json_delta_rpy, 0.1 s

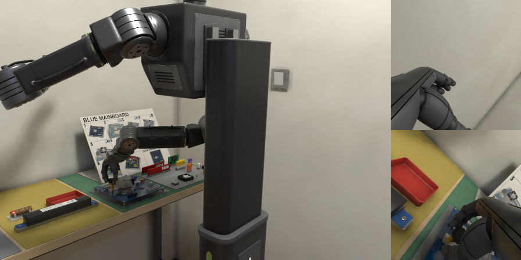R 412 50 878, 0 1 -100, 100 0 0, 31, tips 13 20 104, 20 59 105, 7 67 106, -9 34 55, -18 33 50. L 583 75 1305, -12 -98 18, -96 7 -27, 81, tips 13 10 103, 18 -89 104, 3 -89 105, -11 -90 102, -24 -88 86. Base. Camera -622 763 1330, 64 -74 -21, -75 -66 2

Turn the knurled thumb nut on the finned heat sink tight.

{"right": {"position": {"x": 3.8, "y": -8.3, "z": 0.2}, "grip": 0.28}, "left": {"position": {"x": 0.3, "y": 0.2, "z": -0.1}}}
